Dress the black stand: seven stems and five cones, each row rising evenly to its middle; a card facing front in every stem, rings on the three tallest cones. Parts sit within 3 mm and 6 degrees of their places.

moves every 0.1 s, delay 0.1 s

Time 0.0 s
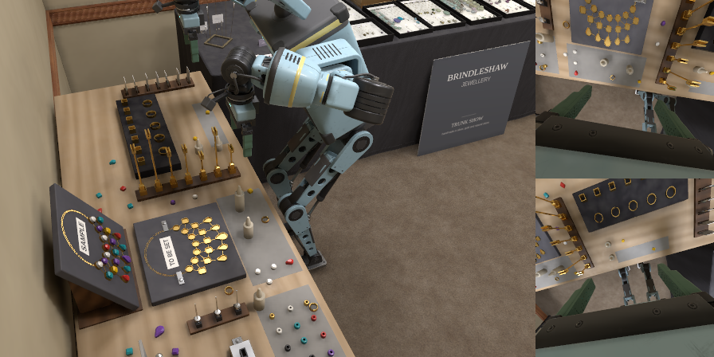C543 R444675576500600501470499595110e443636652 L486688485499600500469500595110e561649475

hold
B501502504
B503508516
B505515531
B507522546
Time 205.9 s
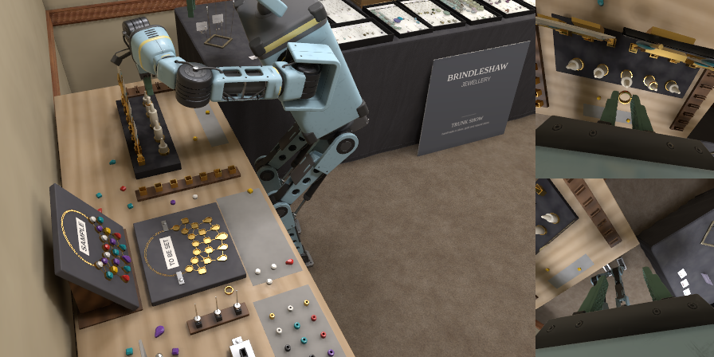C543 R431687677500600500498500600061e458659744 L403715581500600500463500593022e452670522

L500524500
L500513499
L500505500
L500503500
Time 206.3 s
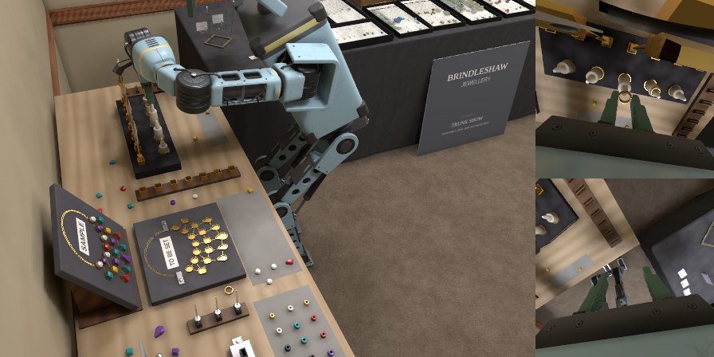C543 R431687677500600500498500600061e458659744 L403722581500600500463500593022e452674521

hold
hold
hold
hold
L500506499500500499500
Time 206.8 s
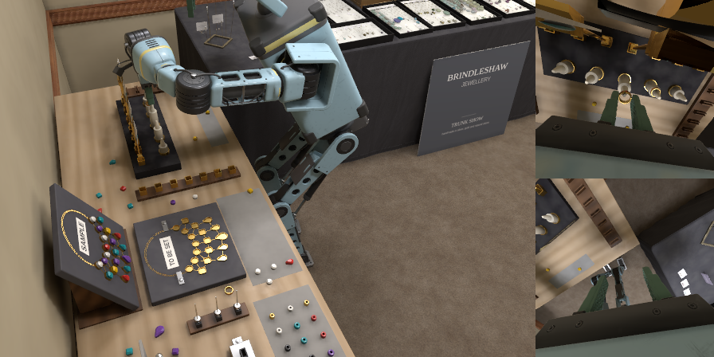C543 R431687677500600500498500600061e458659744 L403722581500600500463500593022e452675521

L500513498
L500517499499500499500
L500516500
L501515500500500500500
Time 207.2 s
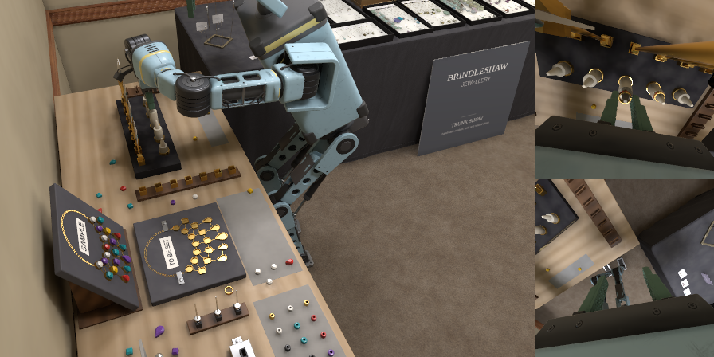C543 R431687677500600500498500600061e458659744 L403729581501600499463501593022e452678521

L501512500
L500507500
hold
hold
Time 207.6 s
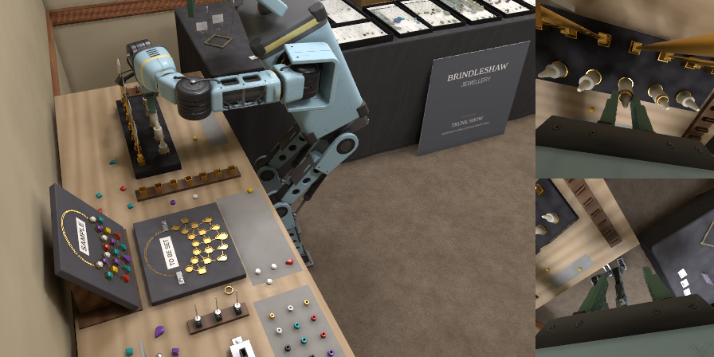C543 R431687677500600500498500600061e458659744 L403731581500600500463500593022e452679521

hold
L500502500500500500514
L500498500
L500485500e500489501
L502472499e501482500
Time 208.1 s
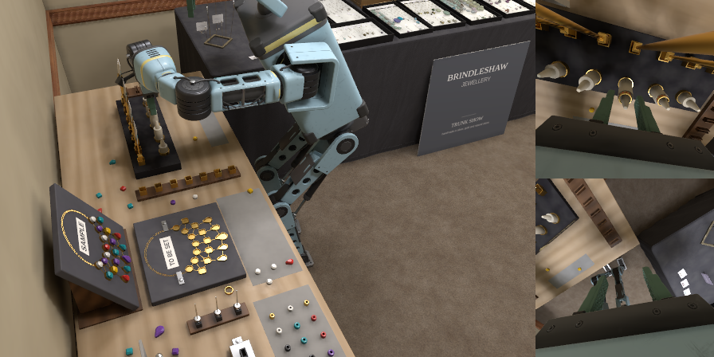C543 R431687677500600500498500600061e458659744 L403731581501600500463501593036e452678521

L509467494500498500500
L519470488500495499500
L529481478500491500500
L536494468500488500500
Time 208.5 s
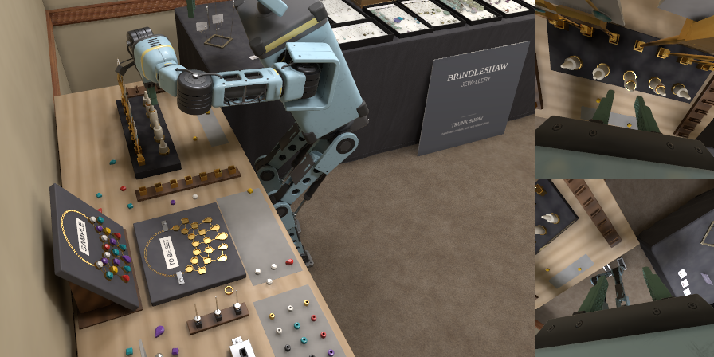C543 R431687677500600500498500600061e458659744 L408719578501600500459501591036e454673517

L536502459500486500500e529500455
L532504454500486499500e533500456
L526504451500486499500
L522505449500485499500
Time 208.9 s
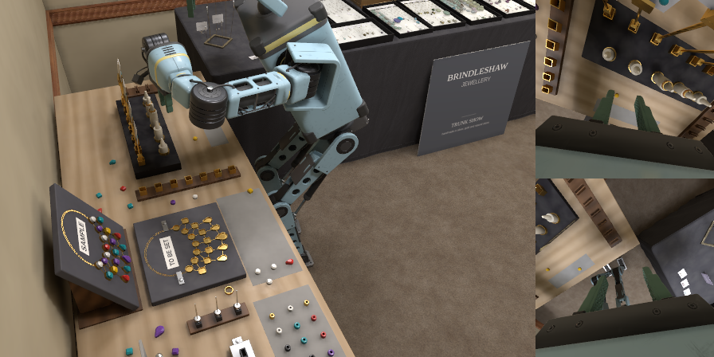C543 R431687677500600500498500600061e459659744 L422718562500600500443500582036e466672499

L520506447500485499500
L520504447500486500500
L520504447499486500500
L520504448499486500500e545501475
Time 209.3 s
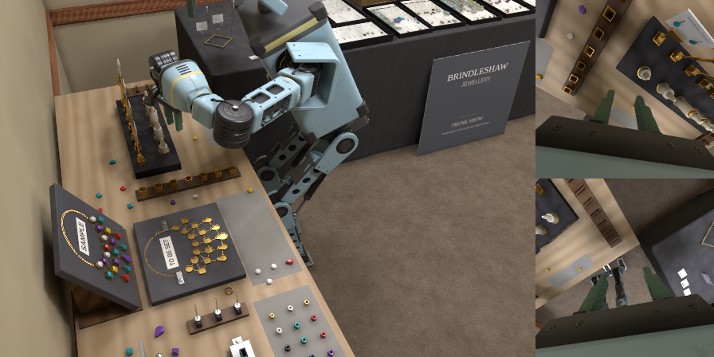C543 R431687677500600500498500600061e459659744 L431720540500600501426500568036e483675483

L520505448500486499500
L520504448500486499500
L519504447499486500500
L519504448499486500500
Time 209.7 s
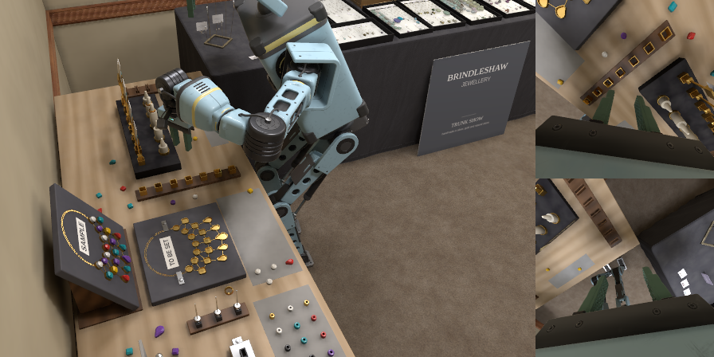C543 R431687677500600500498500600061e458659744 L441722514501600501412500548036e508678472

L520504448499486500500
L520504448500486500500
L519504448500486500500
L519504448499486500500
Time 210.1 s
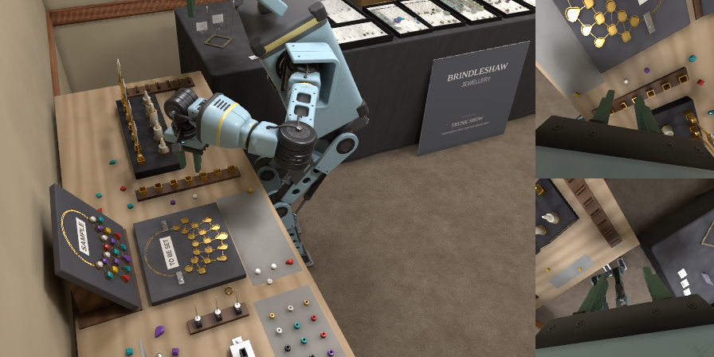C543 R431687677500600500498500600061e458659744 L450724492500600501404500528036e525680470

L520505448499486500500
L520505448500486500500
L519504449500486500500
L519504448499486500500
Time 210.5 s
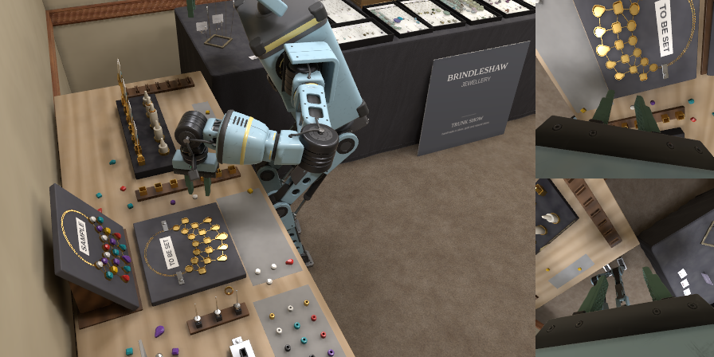C543 R431687677500600500498500600061e458659744 L459726469500600501400500508036e536681470

L520504448499486500500
L520505448499486499500
L520507448499486499500
L519511449499486500500
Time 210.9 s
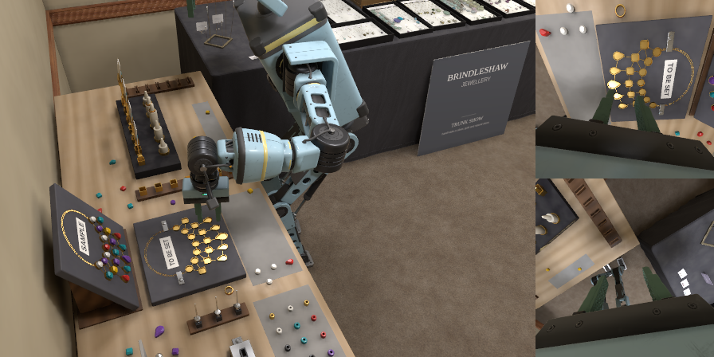C543 R431687677500600500498500600061e458659744 L467728446500600501401500486036e540681470

L518517451500487500500
L517523454500488500500
L515530459499490500500
L513534464499492500500
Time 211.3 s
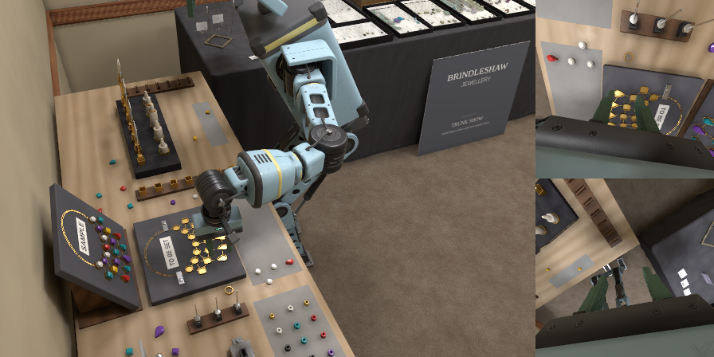C543 R431687677500600500498500600061e458659744 L476736426500600501405501468036e538682470

L509532475
L504526486
L501517495499500500500
L500509499
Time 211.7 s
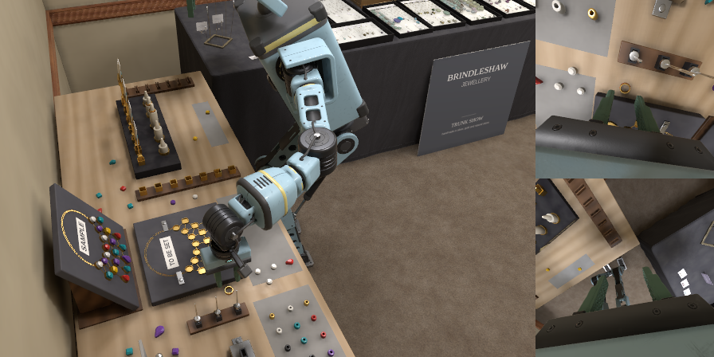C543 R431687677500600500498500600061e458659744 L479749416500600501407501463036e533684470

L500505501
L500503501
hold
hold
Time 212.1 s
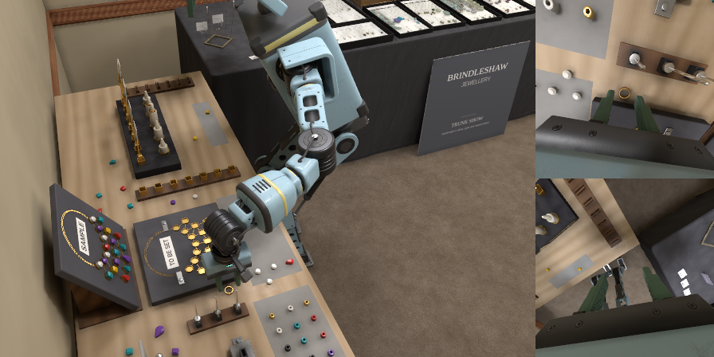C543 R431687677500600500498500600061e458659744 L479751416500600500407500462036e534684470

hold
L499507501
L499515502
L499516502
